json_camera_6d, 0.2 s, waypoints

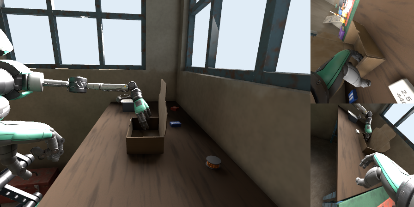R -261 137 344, 4 91 40, 42 -38 82, 40, tips 15 19 124, 23 74 125, 6 75 125, -10 40 66, -21 39 60. L -54 113 833, 38 88 28, -12 -25 96, 75, tips 15 -1 124, 24 -90 126, 6 -90 125, -10 -42 63, -22 -39 58. Base. Camera 360, 2 -97 -25
{"right": {"position": [-0.261, 0.137, 0.344], "rotation": [-0.904, -0.134, 0.405, 0.424, -0.383, 0.821], "gripper": 0.040, "thumb": [0.015, 0.019, 0.124], "index": [0.023, 0.074, 0.125], "middle": [0.006, 0.075, 0.125], "ring": [-0.010, 0.040, 0.066], "little": [-0.021, 0.039, 0.060]}, "left": {"position": [-0.054, 0.113, 0.833], "rotation": [-0.916, 0.401, -0.004, -0.115, -0.252, 0.961], "gripper": 0.075, "thumb": [0.015, -0.001, 0.124], "index": [0.024, -0.090, 0.126], "middle": [0.006, -0.090, 0.125], "ring": [-0.010, -0.042, 0.063], "little": [-0.022, -0.039, 0.058]}, "base": [0.000, 0.000, 0.000]}

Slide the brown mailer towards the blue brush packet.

{"right": {"position": [-0.261, 0.137, 0.345], "rotation": [-0.904, -0.134, 0.405, 0.424, -0.383, 0.821], "gripper": 0.041, "thumb": [0.015, 0.019, 0.124], "index": [0.023, 0.074, 0.125], "middle": [0.006, 0.074, 0.125], "ring": [-0.010, 0.041, 0.066], "little": [-0.021, 0.039, 0.060]}, "left": {"position": [-0.054, 0.113, 0.833], "rotation": [-0.916, 0.400, -0.004, -0.115, -0.253, 0.961], "gripper": 0.074, "thumb": [0.015, -0.001, 0.124], "index": [0.024, -0.091, 0.126], "middle": [0.006, -0.092, 0.125], "ring": [-0.010, -0.040, 0.069], "little": [-0.022, -0.039, 0.058]}, "base": [0.000, 0.000, 0.000]}
